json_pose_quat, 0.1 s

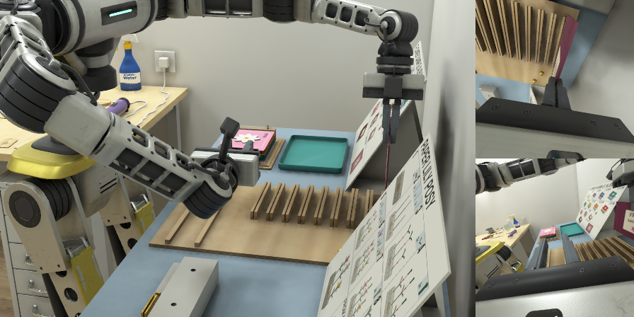R 392 -63 185, -20 98 0, 98 20 0, 28. L 622 132 172, 6 -25 -97, 98 20 0, 2. Base. Camera 853 -1041 585, -40 84 -36, 91 42 -1
{"right": {"position": [0.392, -0.063, 0.185], "rotation": [0.547, -0.448, -0.549, -0.447], "gripper": 0.028}, "left": {"position": [0.622, 0.132, 0.172], "rotation": [0.102, 0.626, 0.769, -0.082], "gripper": 0.002}, "base": [0.000, 0.000, 0.000]}

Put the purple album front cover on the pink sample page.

{"left": {"position": [0.619, 0.132, 0.226], "gripper": 0.000}}
